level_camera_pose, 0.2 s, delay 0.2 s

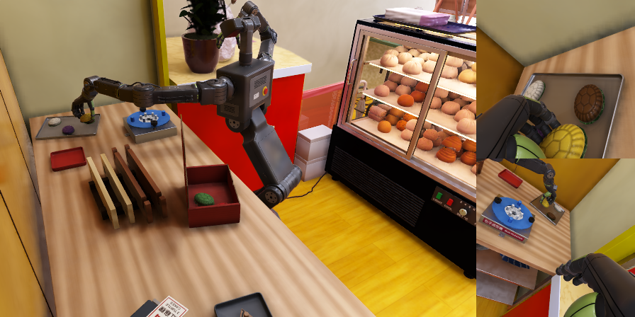R -36 462 1921, -6 100 -1, -96 -6 -27, 96, tips 15 -12 123, 21 106 124, 4 106 125, -13 107 122, -28 104 102. L -741 745 1586, -1 100 0, 89 1 -46, 50, tips 15 -15 124, 21 -80 125, 4 -80 125, -12 -75 122, -28 -77 109. Base. Camera 820, 1 52 85, 100 -3 0
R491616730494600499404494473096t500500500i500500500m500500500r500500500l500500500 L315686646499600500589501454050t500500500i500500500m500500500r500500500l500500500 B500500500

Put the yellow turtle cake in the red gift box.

L321684650500600500590500457035t500495500i500503499m500501500r500499500
